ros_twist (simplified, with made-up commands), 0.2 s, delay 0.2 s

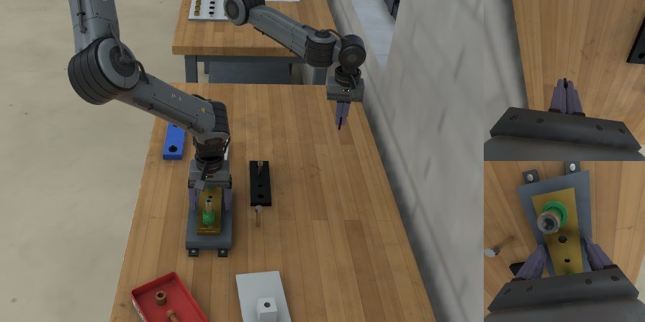R 278 -152 54, 0 0 -100, -73 -68 0, 74. L 360 281 142, 0 0 -100, -80 -60 0, 5. Base. Camera 991 -834 963, -53 59 -62, 73 68 2

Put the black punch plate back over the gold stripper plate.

right_twist: {linear: {x: 0.002, y: 0.002, z: 0.051}, angular: {x: 0.00, y: 0.00, z: 0.00}}
right_gripper: {position: 0.075}
left_twist: {linear: {x: 0.000, y: 0.000, z: 0.000}, angular: {x: 0.00, y: 0.00, z: 0.00}}
left_gripper: {position: 0.000}
cmd_vel: {linear: {x: 0.000, y: 0.000}, angular: {z: 0.00}}
